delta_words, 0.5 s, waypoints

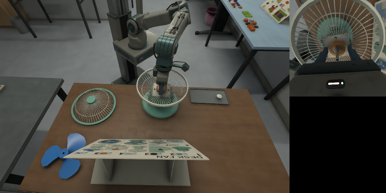R 68 522 457, -1 100 0, -20 0 -98, 66. Base. Camera 1430, -3 79 61, 100 3 0

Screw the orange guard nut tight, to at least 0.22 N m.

R up 1 away 1 ccw 64 B500500500
